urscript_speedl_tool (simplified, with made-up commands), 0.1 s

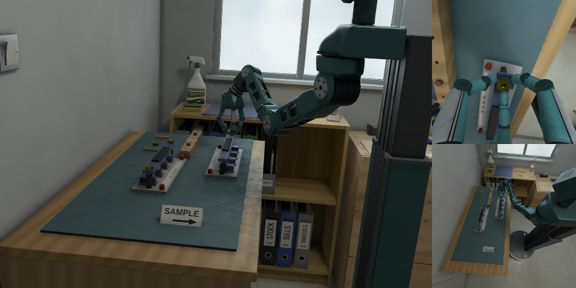R 83 458 1827, 0 100 -1, 91 -1 -42, 32, tips 0 -25 153, 21 12 153, -20 12 153. Base. Camera 1409, 1 27 96, 100 -5 0

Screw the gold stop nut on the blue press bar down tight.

speedl(in_tool([-0.004, 0.000, 0.002, 0.01, 0.04, -1.77]), a=5)
rq_move(193)
set_thumb([0.000, 0.000, 0.000])
set_index([0.000, 0.000, 0.000])
set_middle([0.000, 0.000, 0.000])
set_base([0.000, 0.000, 0.00])
